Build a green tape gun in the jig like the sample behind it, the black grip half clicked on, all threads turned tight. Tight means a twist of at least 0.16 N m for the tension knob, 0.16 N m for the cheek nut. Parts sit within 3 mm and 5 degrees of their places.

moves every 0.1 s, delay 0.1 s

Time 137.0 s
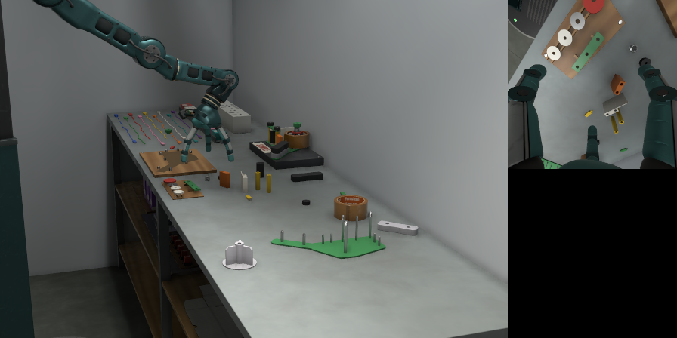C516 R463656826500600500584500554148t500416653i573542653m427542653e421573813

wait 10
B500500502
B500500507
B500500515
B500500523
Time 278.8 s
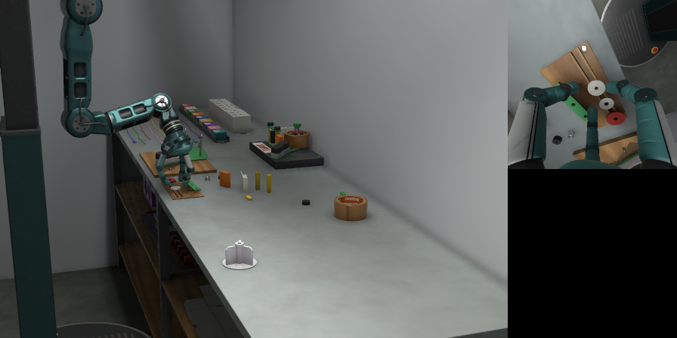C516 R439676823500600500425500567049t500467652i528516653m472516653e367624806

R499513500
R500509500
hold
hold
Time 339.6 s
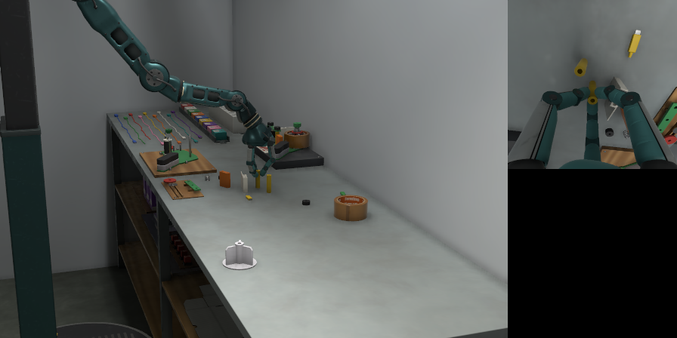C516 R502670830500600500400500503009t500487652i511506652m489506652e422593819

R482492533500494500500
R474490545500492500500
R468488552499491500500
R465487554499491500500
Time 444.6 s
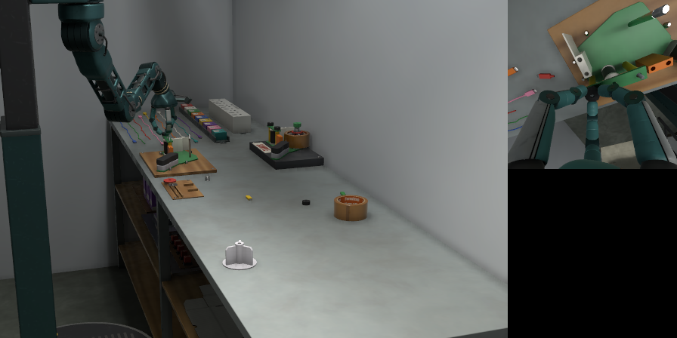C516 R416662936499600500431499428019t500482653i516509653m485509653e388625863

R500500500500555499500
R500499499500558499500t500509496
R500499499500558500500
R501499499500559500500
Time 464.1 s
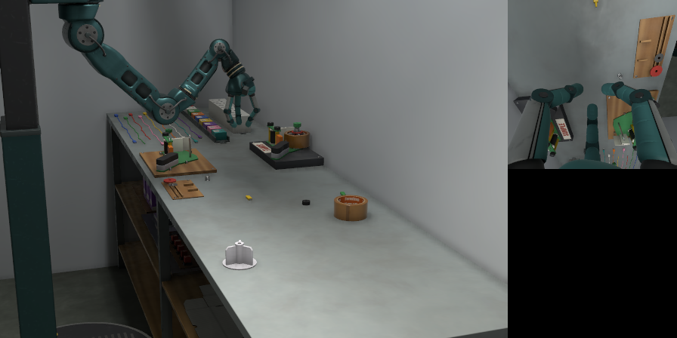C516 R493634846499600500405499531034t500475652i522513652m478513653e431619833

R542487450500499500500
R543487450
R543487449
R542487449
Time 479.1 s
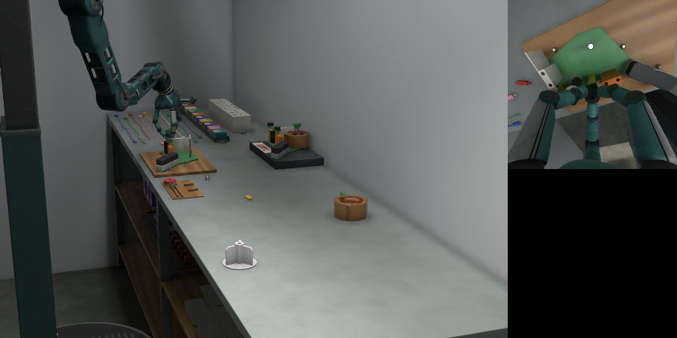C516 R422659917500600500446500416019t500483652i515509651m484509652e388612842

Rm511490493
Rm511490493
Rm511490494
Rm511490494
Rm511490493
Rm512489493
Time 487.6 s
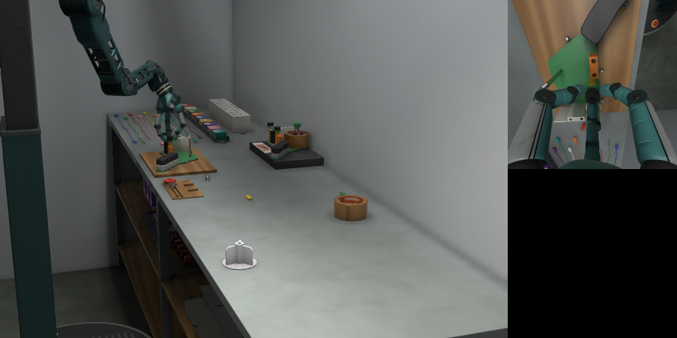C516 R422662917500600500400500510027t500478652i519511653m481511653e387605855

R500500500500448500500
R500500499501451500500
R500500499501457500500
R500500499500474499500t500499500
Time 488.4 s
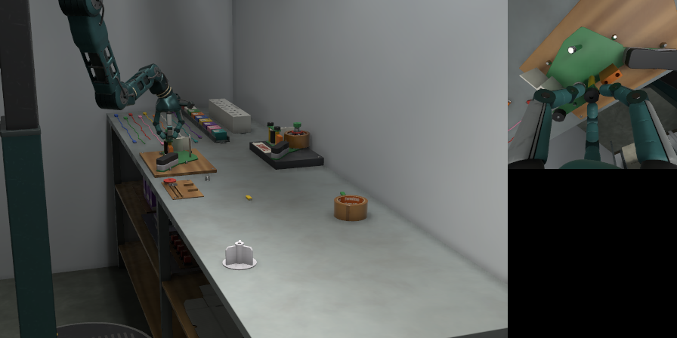C516 R422662917500600500423500436028t500477652i519511653m481511653e386611844

R500501500t500505500i496497500m505497500
R500501501500500501500
R500500501500503501500t500499500i495497500m501500500
R501500500500516500500t500502499i497498498m503498498
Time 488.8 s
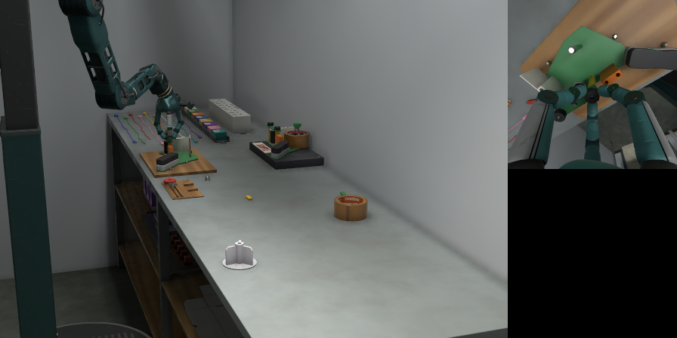C516 R422662917499600500422500437022t500480653i516509653m483510653e387611844

R501500501500531500500t500506497i494496496m508496496
R500499501500544500500t500509496i490494494m512493494
R500499501500552500500t500508497
R500499500500555500500t500508497i490494495m512493494
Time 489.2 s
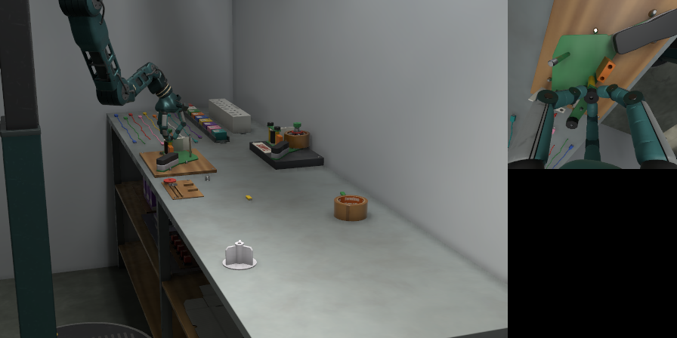C516 R422662917499600500401499490019t500482652i514508652m484509653e386607852

R500499500499555500500
R500499499499555500500
R500499499500555500500
R500499499500555500500
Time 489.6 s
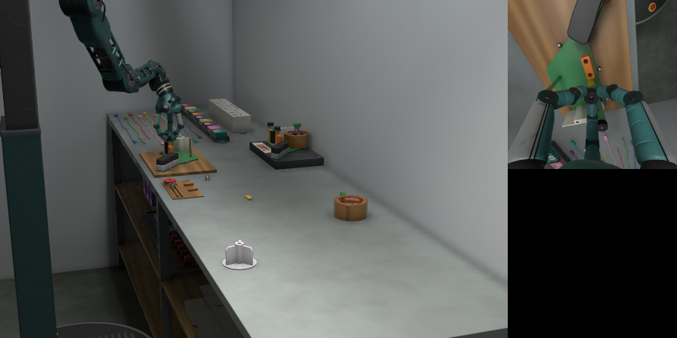C516 R422662917500600501423499564019t500482652i514508652m484509653e390597865

R500499500499554500500
R500499500499549500500
R501500501500543500500
R501500500500529501500
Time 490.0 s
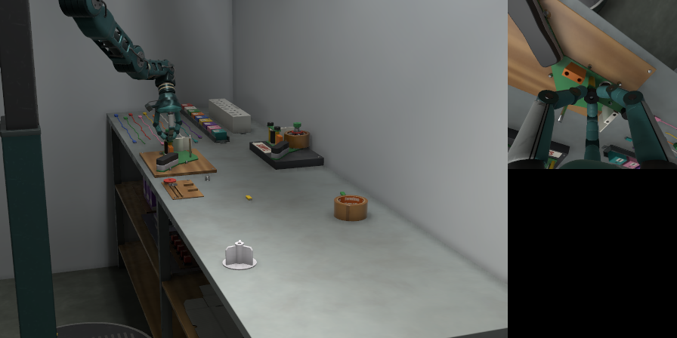C516 R422662917500600500483500599019t500482652i514508652m484509653e398582876

hold
R501500499500502500500
R501500499500500500500
hold
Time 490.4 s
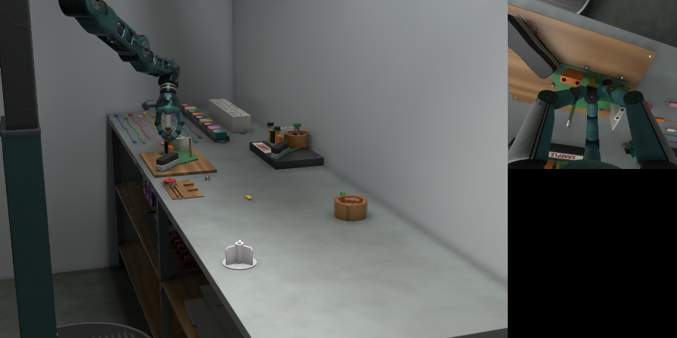C516 R422662917500600500494500600019t500482652i514508652m484509653e400578878

hold
R500500499t500507497i491496496m511495495
R500499498500497500500t500503499i496498498m505498498
R500499498500483500500t500499500i501500500m499500500
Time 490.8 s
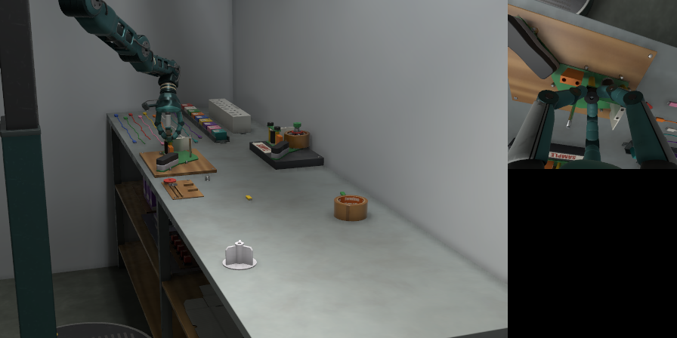C516 R422662917500600500493500600019t500482652i515508652m484509653e399580877

R500500498500468500500
R500500499500455499500t500498500i501501500m499501500
R500499500501447500500t500498500i502501500m499501500
R500499500500444500500t500498500
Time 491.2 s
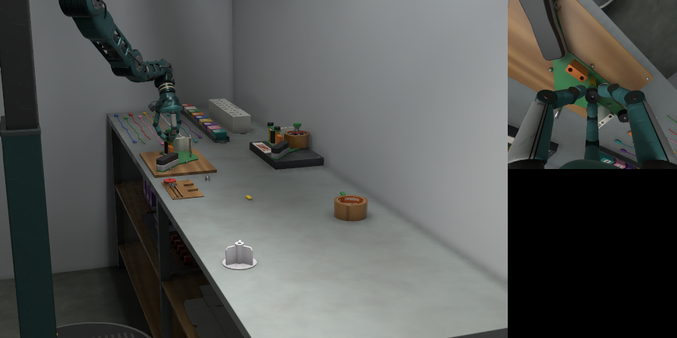C516 R422662917499600500438499579024t500480652i517510653m482511653e392593868

R500500499500443499500t500499500
R500500500500444499500m499501500
R500500500500444500500i501501500
R500499501500444500500t500499500
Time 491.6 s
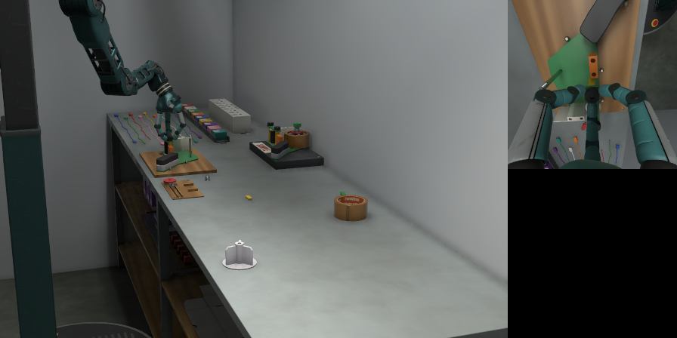C516 R422662917499600500400499509026t500479652i518510653m481511653e387605855

R500500500500444500500m500500499
R500500499501448500500
R500501499501455499500
R500501499501472499500
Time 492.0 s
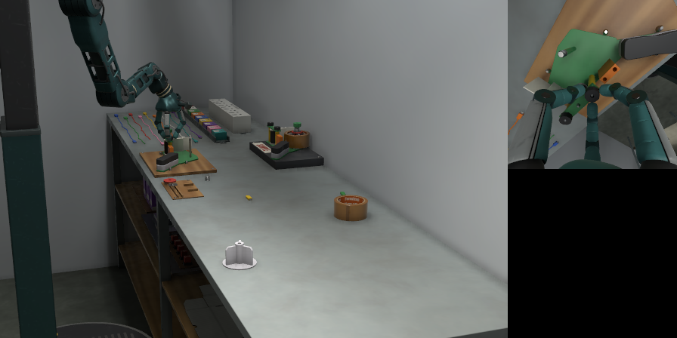C516 R422662917500600500420500439027t500478652i519511653m481511652e386611845

R500500500
hold
R500500500500500500500
hold
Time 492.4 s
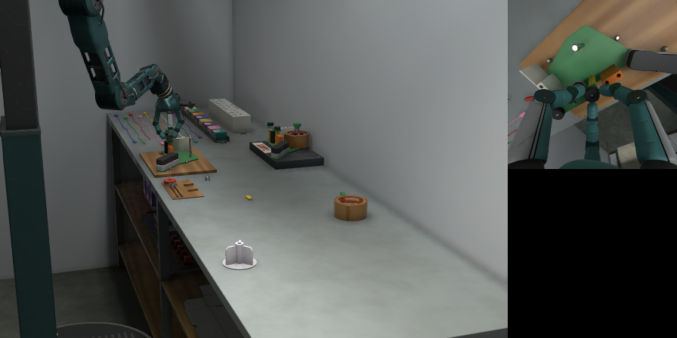C516 R422662917500600500427500432028t500478652i519511653m481511652e386612843

hold
R501500500t500502500i497499500m502499500
Rt500504500i496497500m504498500
Rt500504500
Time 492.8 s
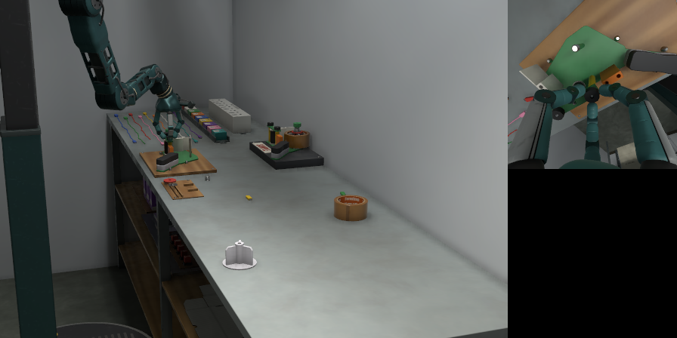C516 R422662917500600500427500432024t500480652i517510653m482510652e387611843

R500500500500503501500t500504500i499500500m504498500
R501500500500516501500t500501500i497498499m501499500
R501500500499531500500t500504498i493496496m505497497
R500500500499544500500t500505497i490494495m508495495
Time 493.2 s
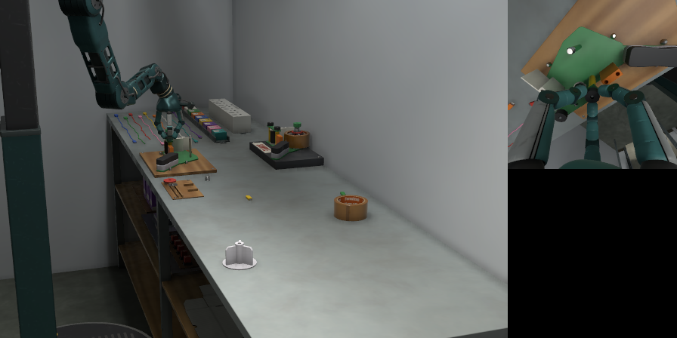C516 R422662917499600500413499450021t500481653i516509653m483510653e386610846

R500500500500552500500i492495496
R501499500500555500500t500506497
R501499500499555500500i491495496m509495496
R501499499499555500500t500507497i490494495m510494495
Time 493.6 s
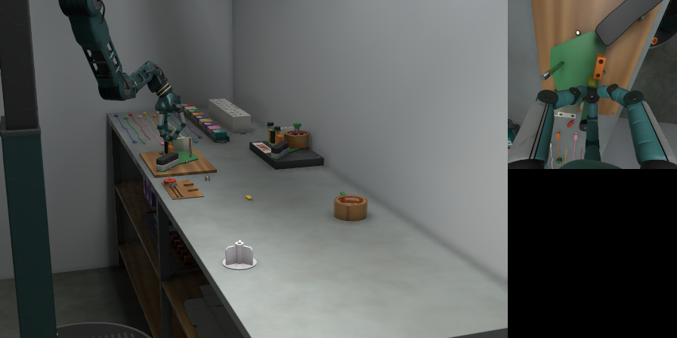C516 R422662917499600500403499524020t500482652i515509652m484509652e388603857

R501499499500556500500m511494495
R501499499500555500500
R500499499499554500500
R500500499499550500500
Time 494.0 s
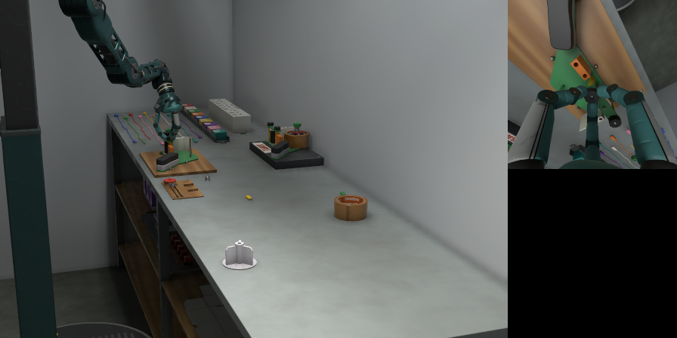C516 R422662917500600500449500586019t500482652i515509652m484509652e393591870

R500501500500544501500
R500501500500529501500
R501500500
hold
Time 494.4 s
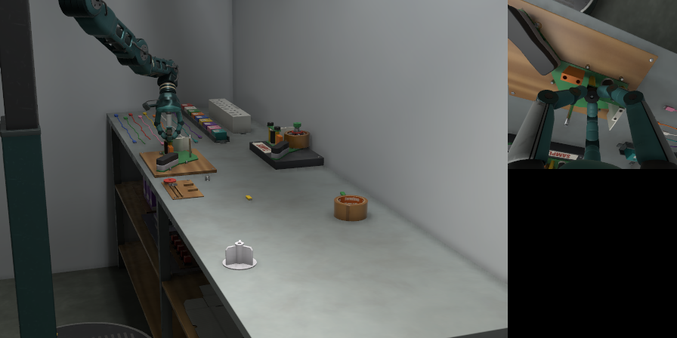C516 R422662917500600499489501599019t500482652i515509652m484509652e399579877

hold
hold
R500500499t500506497i492495496m508495496
R500500499501497501500t500502499i497498499m503498499
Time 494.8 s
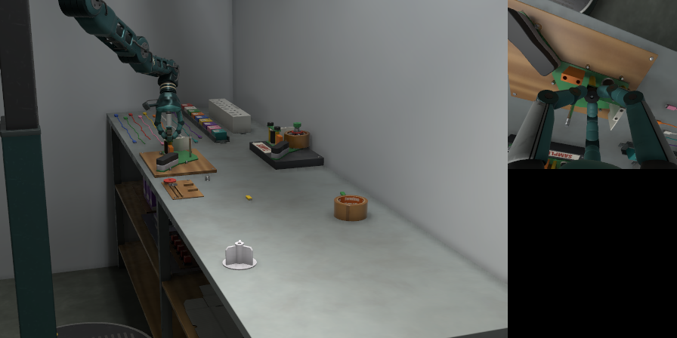C516 R422662917500600499489501599019t500482652i515509652m484509652e399580877

R500500499501484501500t500499500i501500500m499500500
R500500499501468500500t500499500
R500500499501455500500t500498500i501500500m498501500
R500500499501449500500i500500499
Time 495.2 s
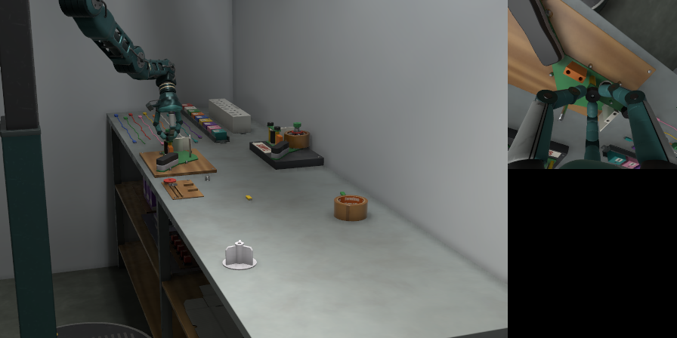C516 R422662917499600500452499588023t500480652i517510653m483510652e394590871

R500500500500446500500
R500500500500445499500
R500500500500445499500
R500501500500445500500
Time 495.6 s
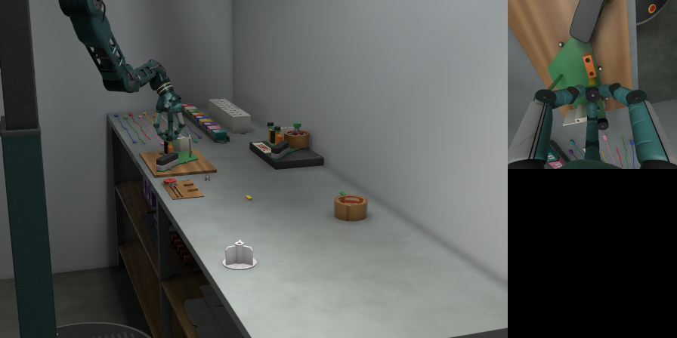C516 R422662917499600500404500528025t500479652i518510652m482511652e388603858

R500500500501445500500i501501500
R501500500501446500500t500499500
R500500500501450499500
R500501500501457499500m499500500
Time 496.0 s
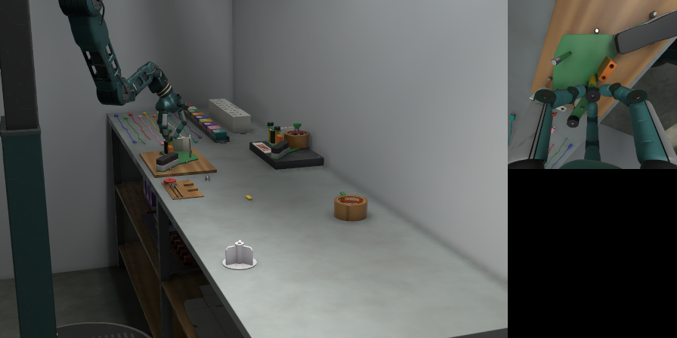C516 R422662917499600500412500453026t500479652i519511652m482511652e386610847

R500501499500473500500
R500500499500489500500
hold
hold
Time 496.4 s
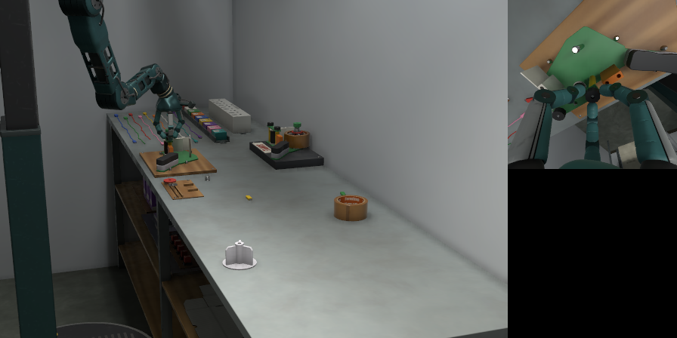C516 R422662917500600500426500433027t500478652i519511652m481511652e387611843

Rt500501500i498499500m502499500
R500501500t500504500i496498500m504498500
hold
R500500500500503500500t500504501i496498500m501500500
R501499500500516500500t500500499i498499499m502499499
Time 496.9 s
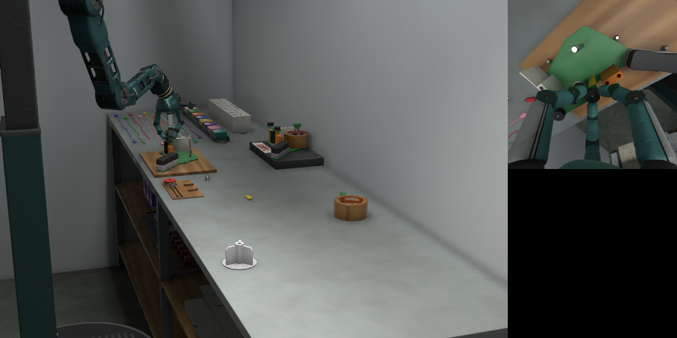C516 R422662917500600500426500433022t500481652i517510653m483510653e387611844

R501500500499532500500t500503498i494497497m507496497
R500500500499545500500t500505497i492496496m509495496
R500499500500552500500
R500499500500555500500t500506497i492496496m509495495
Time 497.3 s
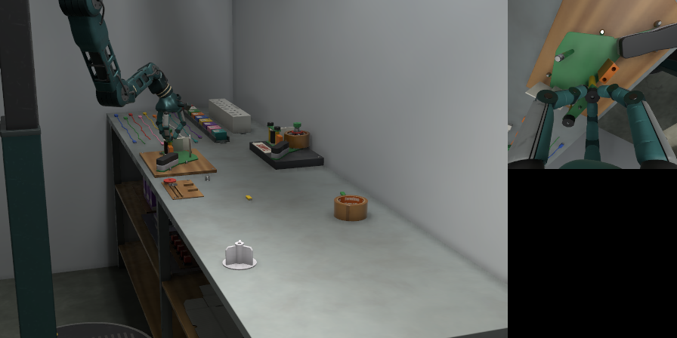C516 R422662917499600500403499477020t500481652i515509652m484509652e386608851

R500499500500555500500i491495496m510494495
R500499500500555500500t500507497i490495495m511493494
R500499499500555500500
R500499499499555500500
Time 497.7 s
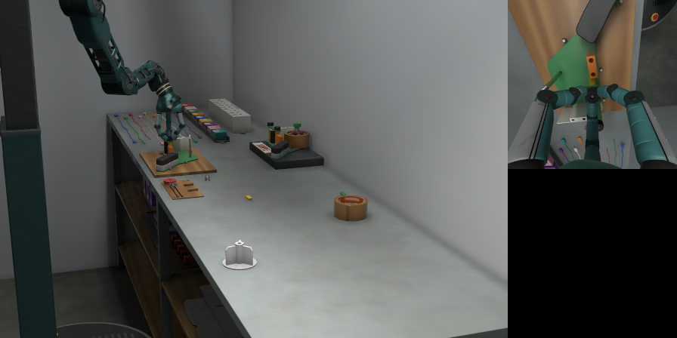C516 R422662917500600501415499553019t500482651i515509652m484509652e390598864

R500499500499555500500
R500499501500551500500
R501500501500544500500
R500500501500528501500
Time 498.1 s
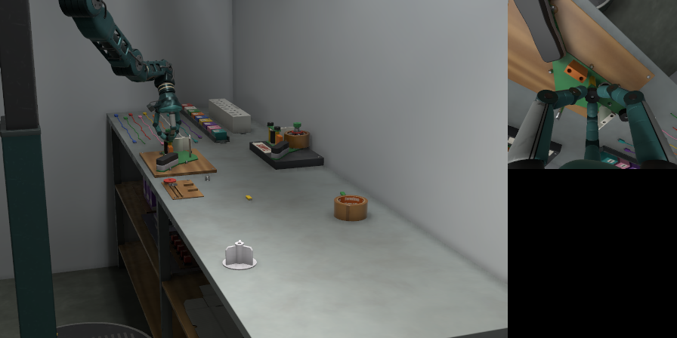C516 R422662917500600500475500597019t500482651i515509652m484509652e398583875

Rt500504499i494496497m507495497
hold
R500500500500500500500m507495497
Rt500505498m507495496
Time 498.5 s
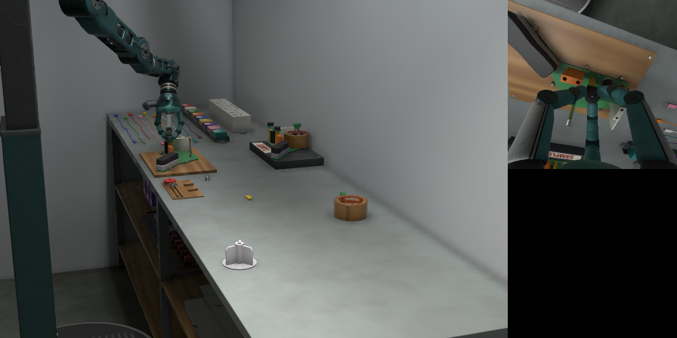C516 R422662917500600500491500600020t500482652i515509652m484509652e399579877

R500500500
hold
hold
R500500499t500504498i495497497m506496497
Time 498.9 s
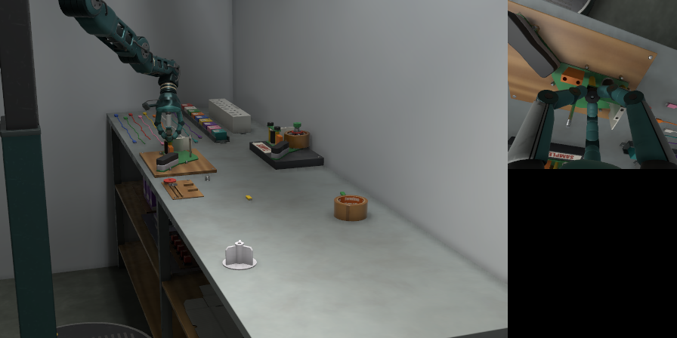C516 R422662917500600500492500600020t500482652i515509652m484509652e399579877

R500500499500497500500t500501499i498499499m502498499
R500499499500484500500t500499500i501500500m499500500
R500499499500468500500t500498500
R500499498500455499500t500498500i501501500m498501500
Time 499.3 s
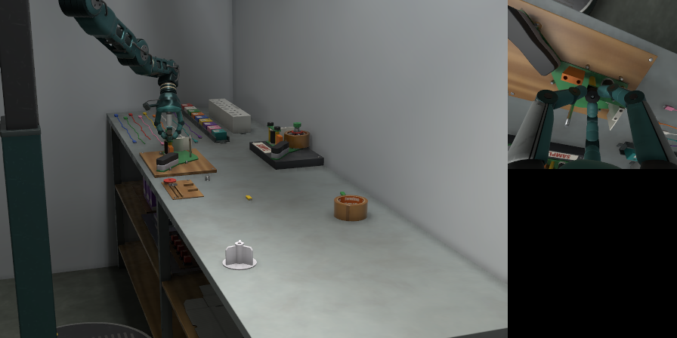C516 R422662917499600500476500597022t500481652i517510652m483510652e396586874

R500499499500448499500
R500500499500446500500
R501500499500445500500
R501500499500445500500i501501500
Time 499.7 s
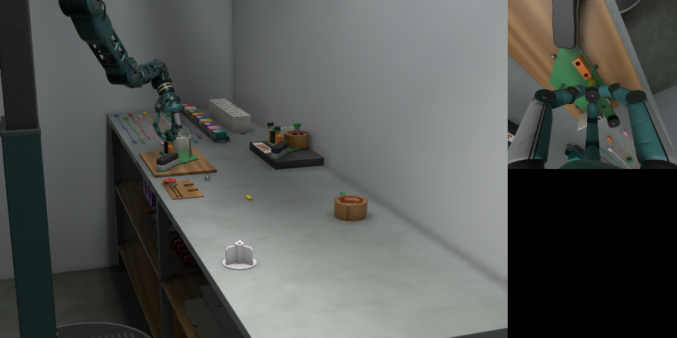C516 R422662917499600500417499556025t500479652i517510652m481511652e389600862

R500500500500445499500t500499501
R499500501501445500500
R499500500501445500500
R500500500500449499500
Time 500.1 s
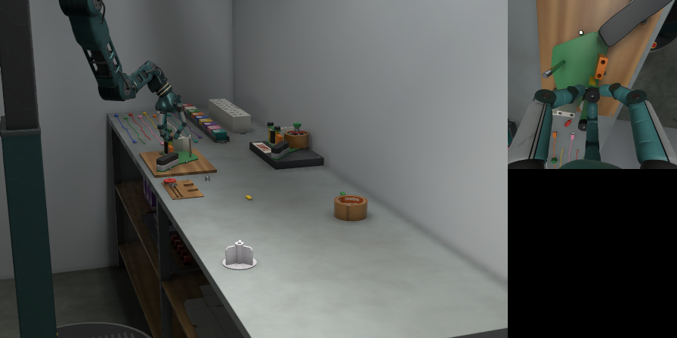C516 R422662917499600500402499480027t500478653i518511652m481511652e386609849

R500500499500455499500i501500500
R500500499501472500500
hold
R500501500
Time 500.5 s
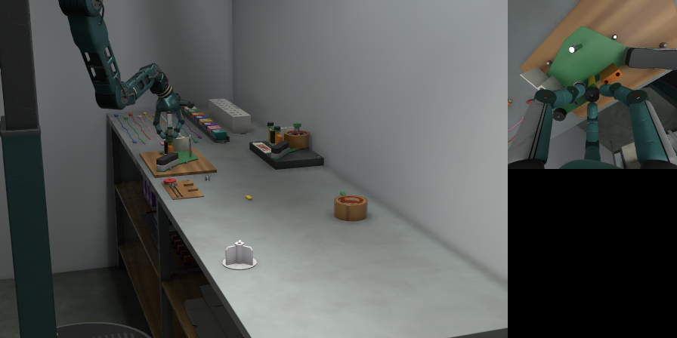C516 R422662917500600500426500433027t500478653i519511652m481511652e387612843

hold
Rt500503500i498499500m502499500
Rt500506500i496498500m504498500
R500500500i496498500m504498500
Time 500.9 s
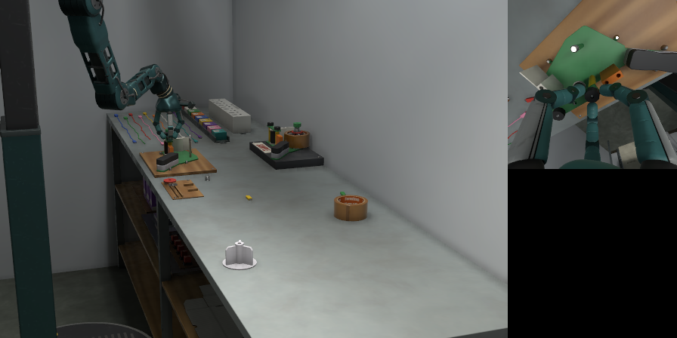C516 R422662917500600501426500433025t500480653i518511652m482510652e387611843

R500501500499500500500t500500499i496497500m504498500
R500501500499502500500t500503499i498499499m502499499
R500500500500516500500t500507497i494496496m506496496
R501500501500532500500t500510496i490494494m510494494
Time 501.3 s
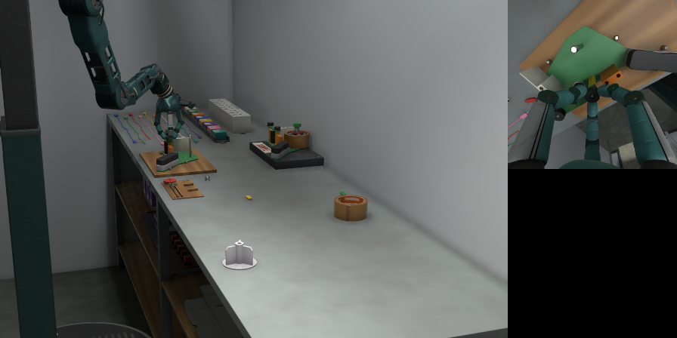C516 R422662917500600500423500436021t500481653i516509653m484509653e387611845

R501500500500545500500t500510495i489494494m511493494
R500499500500552500500t500509496
R500499500500555500500i490494495
R500499500499555500500
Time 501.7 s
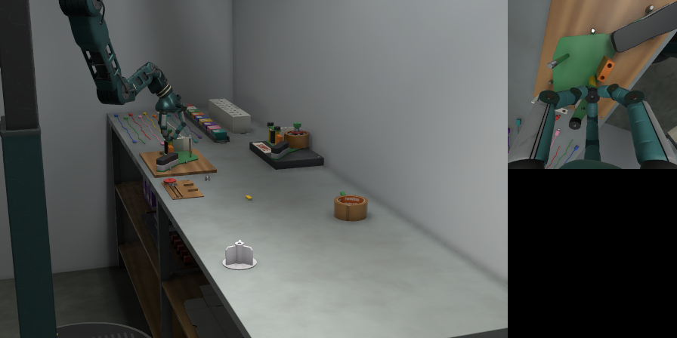C516 R422662917499600500400499496019t500483652i515509652m484509652e387606854

R500499500499555500500
R500499499500555500500
R500499499500556500500
R500499500500555500500
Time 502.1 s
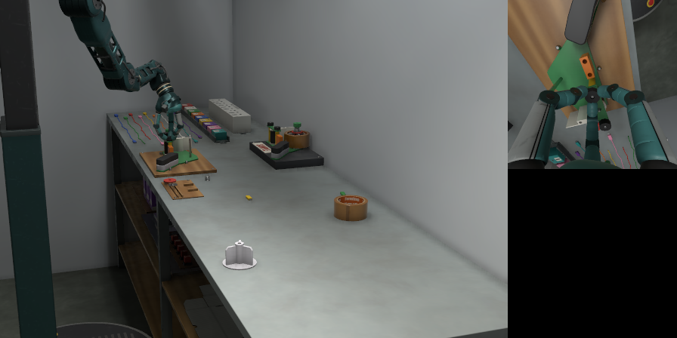C516 R422662917500600501427499569019t500483652i515509652m484509652e392594867

R500499501499550500500
R500500502500544500500
R500500501500528500500
hold
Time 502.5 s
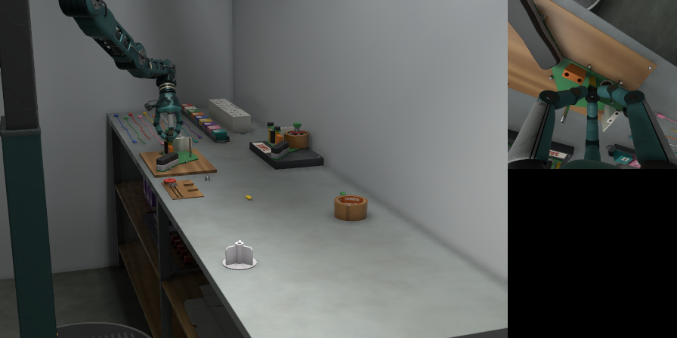C516 R422662917500600500487500599019t500483652i515509652m484509652e399580877

R500500499500502500500
hold
hold
hold
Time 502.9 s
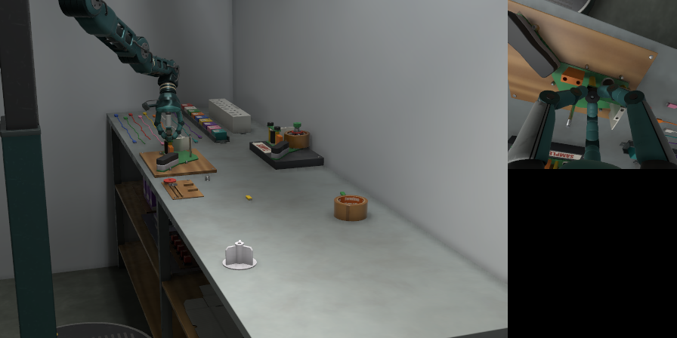C516 R422662917500600500491500600019t500483652i515509652m484509652e399579877

Rt500506498i493496497m508495497
R500499499500497501500t500502499i497499499m503498499
R500499499500484501500t500499500i501500500m499500500
R500500499500468500500
R500499499500455499500t500499500i501501500m498501500
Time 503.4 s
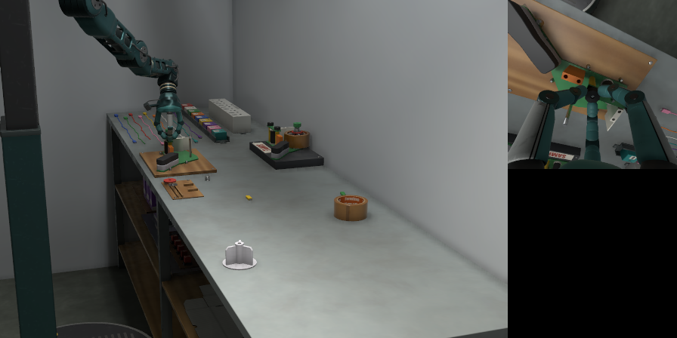C516 R422662917499600500469500595022t500481653i517510652m483510652e396586874

R500499499500447500500t500498500i502501500
R500500499500445500500m498501500
R500500500500444500500
R500500500500444500500t500499500m500500499
